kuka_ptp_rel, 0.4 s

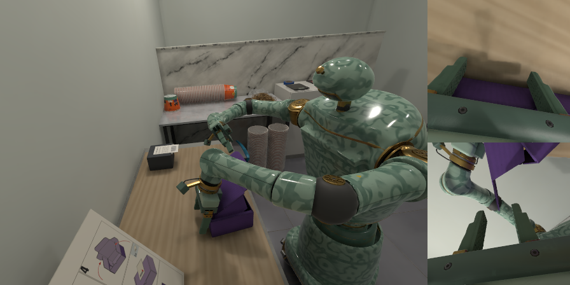R joints 91 68 -73 109 -30 56 24, 523 -149 167, 4 100 -9, -53 -6 -85, 38. L joints 118 14 -100 73 -121 91 33, 683 58 44, 30 -1 -95, -1 -100 1, 90. Torso joints 143. Base. Camera 723 532 567, -19 -86 -47, -97 24 -6

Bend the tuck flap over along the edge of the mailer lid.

R: PTP_REL {A1 -2.74, A2 -2.39, A3 0.73, A4 -1.23, A5 3.92, A6 -0.60, A7 -2.01}
R: GRIP(41.2)
L: PTP_REL {A1 0.02, A2 -0.05, A3 -0.01, A4 0.00, A5 -0.01, A6 0.03, A7 0.03}
